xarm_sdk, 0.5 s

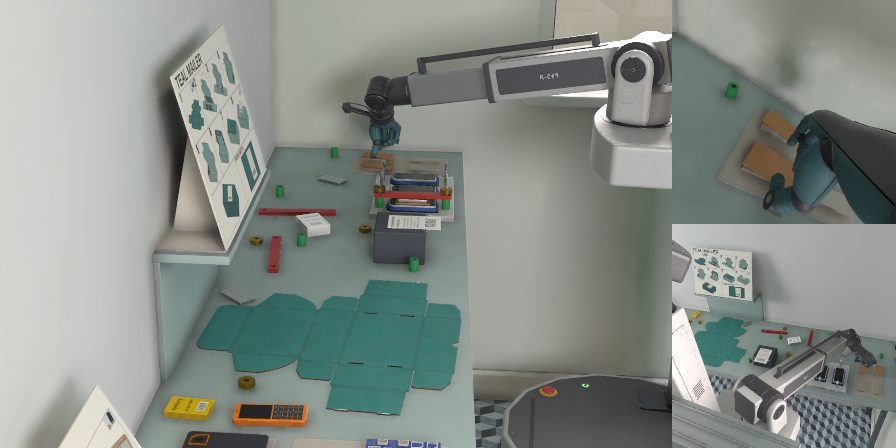R 687 -312 42, 6 0 -100, -5 -100 0, 23, tips 16 19 106, 16 77 105, 6 36 87, -9 31 78, -18 32 70. Base. Camera 271 2451 941, 17 -91 -37, -98 -19 0
arm.set_servo_cartesian([687.1, -311.6, 41.9, -179.8, -3.5, -3.1])
arm.set_gripper_position(209)
arm.move_thumb(16.5, 19.0, 106.0)
arm.move_index(16.3, 77.2, 105.1)
arm.move_middle(6.2, 36.5, 86.6)
arm.move_ring(-8.6, 31.4, 78.3)
arm.move_little(-18.2, 31.8, 70.1)
base.move(0.0, 0.0, 0.0)

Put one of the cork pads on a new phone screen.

arm.set_servo_cartesian([688.7, -311.9, 9.7, -180.2, -4.1, -3.6])
arm.move_thumb(16.5, 18.9, 105.9)
arm.move_index(16.1, 77.2, 105.0)
arm.move_middle(6.9, 36.2, 86.9)
arm.move_ring(-8.7, 31.5, 77.3)
arm.move_little(-18.0, 32.1, 70.9)
